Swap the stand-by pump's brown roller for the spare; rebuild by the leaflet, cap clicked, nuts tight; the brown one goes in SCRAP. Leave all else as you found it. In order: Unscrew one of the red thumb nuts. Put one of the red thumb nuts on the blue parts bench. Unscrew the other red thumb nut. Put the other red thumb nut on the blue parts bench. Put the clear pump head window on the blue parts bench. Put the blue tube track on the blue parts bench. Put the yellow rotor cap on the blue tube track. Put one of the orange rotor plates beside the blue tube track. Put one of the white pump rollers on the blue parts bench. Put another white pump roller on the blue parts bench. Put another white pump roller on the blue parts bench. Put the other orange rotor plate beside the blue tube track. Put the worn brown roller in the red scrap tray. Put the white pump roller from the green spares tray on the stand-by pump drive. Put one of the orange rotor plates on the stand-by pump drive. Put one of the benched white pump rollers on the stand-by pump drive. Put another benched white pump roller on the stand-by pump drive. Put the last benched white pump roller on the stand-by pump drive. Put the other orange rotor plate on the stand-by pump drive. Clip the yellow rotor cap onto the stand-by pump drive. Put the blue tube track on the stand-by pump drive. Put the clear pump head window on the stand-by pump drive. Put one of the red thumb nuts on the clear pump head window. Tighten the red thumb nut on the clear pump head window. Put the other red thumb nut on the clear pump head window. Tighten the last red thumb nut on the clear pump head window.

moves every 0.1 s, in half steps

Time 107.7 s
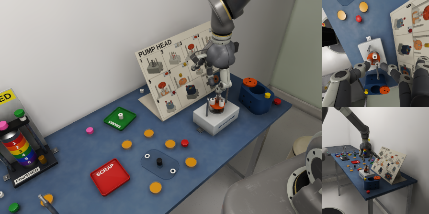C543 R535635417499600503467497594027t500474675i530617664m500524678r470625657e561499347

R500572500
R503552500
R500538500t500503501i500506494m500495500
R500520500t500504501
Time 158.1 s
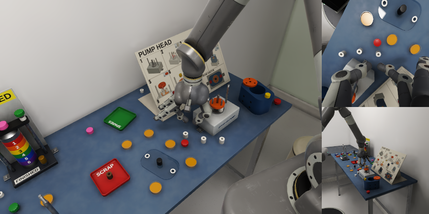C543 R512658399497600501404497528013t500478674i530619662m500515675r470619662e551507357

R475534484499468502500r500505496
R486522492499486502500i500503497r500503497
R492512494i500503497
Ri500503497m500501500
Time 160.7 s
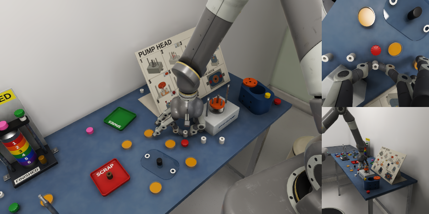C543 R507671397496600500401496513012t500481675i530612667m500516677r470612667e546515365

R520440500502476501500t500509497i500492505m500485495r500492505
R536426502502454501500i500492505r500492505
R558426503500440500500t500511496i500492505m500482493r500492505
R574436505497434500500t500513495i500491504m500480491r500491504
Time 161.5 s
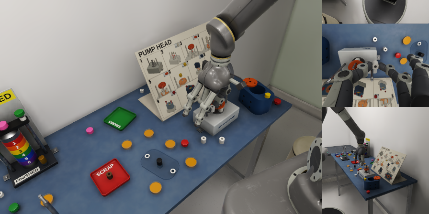C543 R533642403495600497420495440013t500481675i530595677m500517678r470595676e575502351

R557458555498486499500t500514494m500477490
R549472554t500514495m500478491
R535494541t500513495
R519516524t500511496m500481492
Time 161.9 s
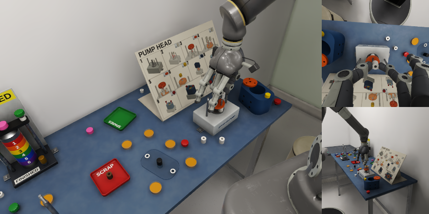C543 R542638413496600497423494437013t500481675i530594677m500517678r470594676e581503351

R507522510t500510496m500484493
R500514503t500505499i500499500m500491497r500499501
R498506499
hold
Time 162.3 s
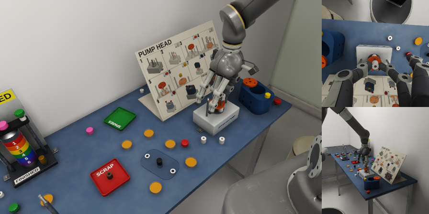C543 R543641414496600497423495437014t500480676i530593677m500517678r470594677e582505354

Ri500501500m500491497r500501500
hold
Rt500505498i500502499m500493498r500502499
Ri500502499r500502499
Rt500504498i500504498r500503498
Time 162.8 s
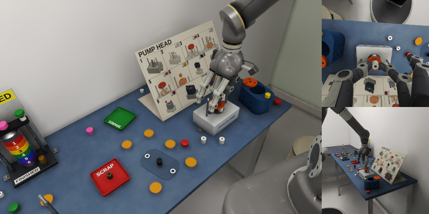C543 R543641414496600497423495437014t500480676i530595676m500518678r470595676e582505354

Ri500505498m500494498r500504498
Ri500505497r500505497
R500502500i500504498m500493498
R500504500t500505499i500501499m500492497r500502499
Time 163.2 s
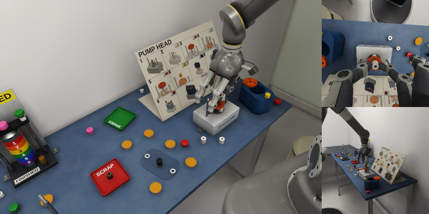C543 R543641414496600497423495437015t500480675i530600673m500518678r470600673e582505354

R499510502i500498501r500499501
R500514500i500497502r500497502
R502512501t500505498i500497502r500496502
Ri500498501r500498501
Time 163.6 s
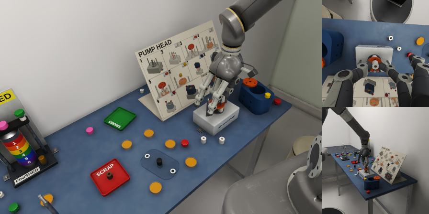C543 R543644414496600497423495437014t500480676i530599675m500518678r470598675e582506355

Rt500504498i500500499m500493497
Ri500502499m500493498r500502499
hold
Rt500506498i500501500m500491497r500501499
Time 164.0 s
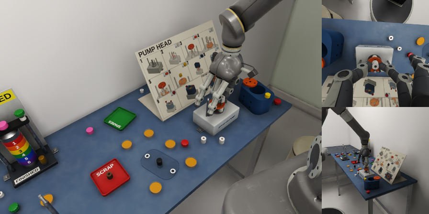C543 R543644414496600497423495437015t500480675i530600674m500518678r470599674e582506355

Ri500497501r500498501
R500510500r500497501
R500522500i500497501r500497502
R500524500
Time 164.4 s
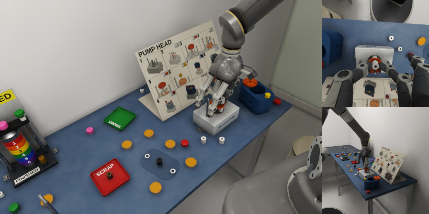C543 R543646414496600497422495437014t500480675i530596675m500518678r470597675e582507357

R500520500t500504499i500499501m500493498
R500512500t500502499i500499500m500497499r500500499
R500506500t500499500i500501500m500501500r500501499
Rt500498500m500502500
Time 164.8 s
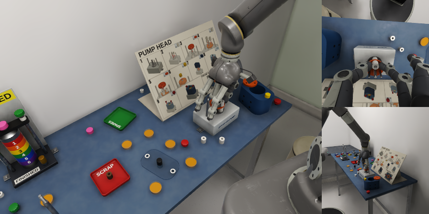C543 R543649414496600497423495437015t500480675i530595676m500518678r470595676e582509359

Rt500496500m500503500
Rt500495500m500504500
R500498500t500494500i500512493m500505500r500513493
R500484500t500494501i500517490m500503500r500519489
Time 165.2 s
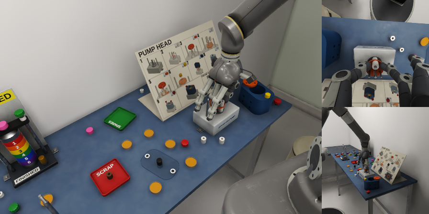C543 R543649414496600497423495437022t500476675i530598675m500522678r470597675e582509359

R500466500i500518489r500519488
R500446500t500499501i500515489r500515490
R500434497t500501500i500511491r500510492
R500446487
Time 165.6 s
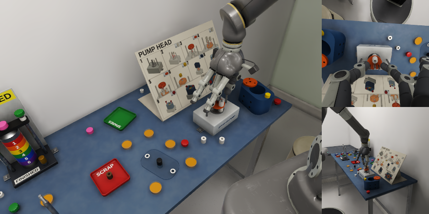C543 R543638414496600497423495437028t500472676i530620661m500524678r470621660e581504352

R496466475500498500500i500504496r500504497
R495506459i500502498
R495544446498496499500
R494570441
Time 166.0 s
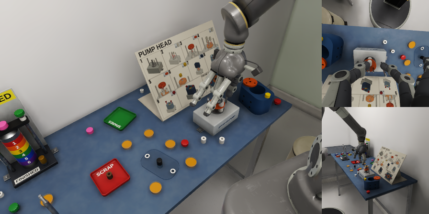C543 R542639406496600497424495435028t500473676i530624657m500524678r470625657e580501347

R494578441501496498500
R495580444501496498500
R495576446501496498500
R497562458
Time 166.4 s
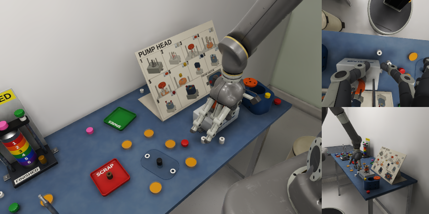C543 R541656393498600497425496433028t500473676i530624657m500524678r470625657e577504354

R497544470502498501500
R499524482
R500512490
hold
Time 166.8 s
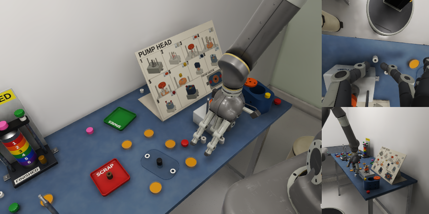C543 R541663389497600498426497433028t500473676i530624657m500524678r470625657e574506357

hold
R500500500
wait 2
R500510500
R501522498
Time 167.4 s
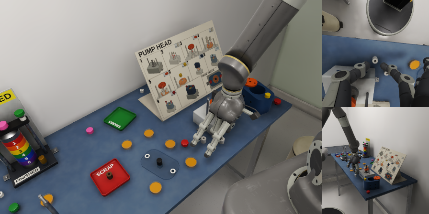C543 R541665388497600498426497433028t500473676i530624657m500524678r470625657e574507358

R500532500
R500536500
R500530500
R500520500t500504500m500495500
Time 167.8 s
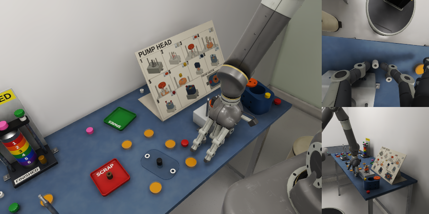C543 R541672388497600498426496433028t500473676i530624657m500524678r470625657e571511363

R500510500t500505500m500494500
R500504500t500505500m500494500
Rt500505500
Rt500508497i500498502m500488495r500499501
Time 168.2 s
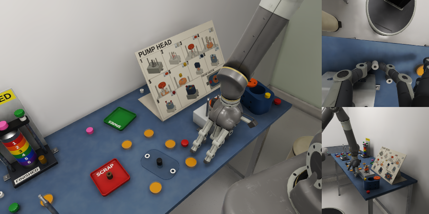C543 R541673388497600498426497433016t500479676i530624657m500518678r470625657e570512364

Rt500516494i500495504m500476489r500495504
Rt500518492i500492506m500471486r500492507
Rt500516493i500492506m500474488r500493506
R500496500i500492506m500475489r500492506
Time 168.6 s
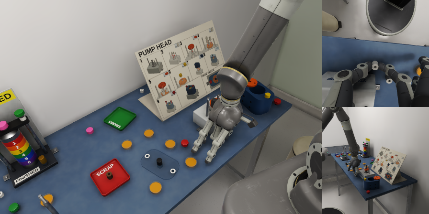C543 R541673388497600498426497433012t500480675i530617663m500516677r470618663e570512364

R500480500t500515494i500492505m500476489r500491506
R500458503i500492505r500493505
R501430508i500492505r500492505
R502412517i500494504r500492505
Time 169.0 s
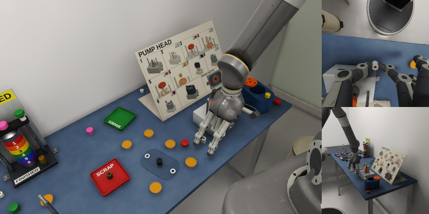C543 R541664389497600498426497433012t500480675i530608669m500516677r470609669e574507357

R502412527498508499500i500494504m500477490
R501422538497524500500t500514494i500494504r500495503
R501430556499552502500i500493504r500496502
R503434570499578502500i500492504
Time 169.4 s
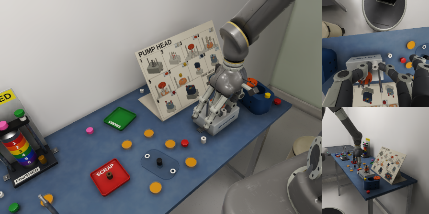C543 R541644400497600499410496457012t500480675i530599674m500516677r470601674e577500347

R502442581499590502500
R503454587499590502500r500498501
R503474582499580502500
R503496570502566501500
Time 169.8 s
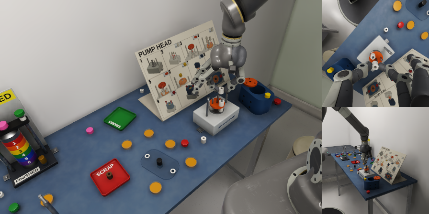C543 R541635418495600500402495520012t500480675i530595676m500516677r470599675e574500348

R502518544502544501500
R500530520500522500500
R501528506501508498500
R502516501
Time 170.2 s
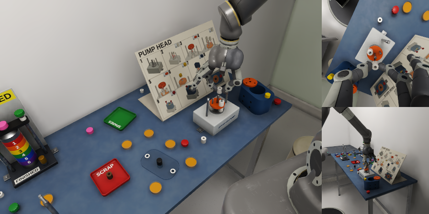C543 R541641422496600501407495536012t500480675i530595676m500516677r470598675e572504354

R501506498
hold
hold
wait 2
R498502499
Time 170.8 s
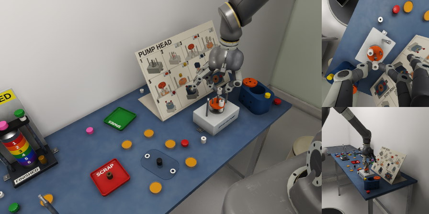C543 R542641422496600502407495535012t500480675i530595676m500516677r470598675e572504355

R498506499
R500512500
R500514500
R500510500
